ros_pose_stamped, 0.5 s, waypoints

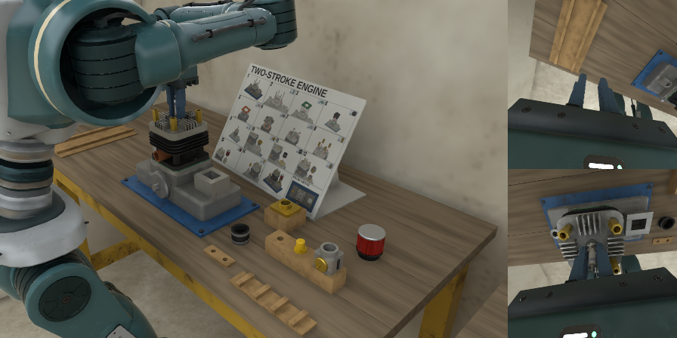R 349 69 223, 0 0 -100, 12 -99 0, 15. L 315 471 261, 0 -1 -100, 23 -97 1, 22. Base. Camera -237 -821 619, 61 65 -46, 73 -69 0
right_pose: {position: {x: 0.3491, y: 0.0694, z: 0.2230}, orientation: {x: -0.998, y: -0.058, z: 0.002, w: 0.001}}
right_gripper: {position: 0.0149}
left_pose: {position: {x: 0.3154, y: 0.4708, z: 0.2612}, orientation: {x: 0.994, y: 0.113, z: 0.002, w: 0.006}}
left_gripper: {position: 0.0216}
base: {forward: 0.0000, left: 0.0000, turn_left: 0.000}

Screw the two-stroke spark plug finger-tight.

right_pose: {position: {x: 0.3488, y: 0.0690, z: 0.2238}, orientation: {x: -0.867, y: 0.498, z: 0.000, w: 0.001}}
right_gripper: {position: 0.0000}
left_pose: {position: {x: 0.3152, y: 0.4707, z: 0.2615}, orientation: {x: 0.994, y: 0.113, z: 0.002, w: 0.006}}
